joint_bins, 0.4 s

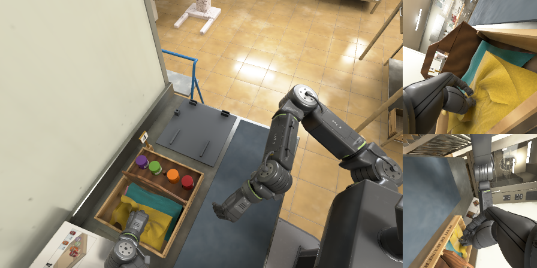R joints 103 22 -84 121 66 -58 7, 429 99 193, 58 6 -81, -4 100 4, 0, tips 12 37 103, 18 44 105, 3 41 105, -10 42 103, -23 43 92. L joints 79 41 -79 54 118 -59 -86, 675 256 27, 34 -2 -94, -16 98 -7, 0, tips 13 -39 102, 18 -49 106, 1 -45 104, -11 -42 102, -24 -43 92. Torso joints 667. Base. Camera 391 239 857, 29 -44 -85, -86 -51 -3

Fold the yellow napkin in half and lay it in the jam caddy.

128 128 128 128 128 128 128 0 128 128 128 128 128 128 128 128 128 128 128 128 128 128 128 128 128 128 127 127 127 127 46 122 169 154 129 104 140 127 113 135 128 121 128 128 121 128 128 128 128 128
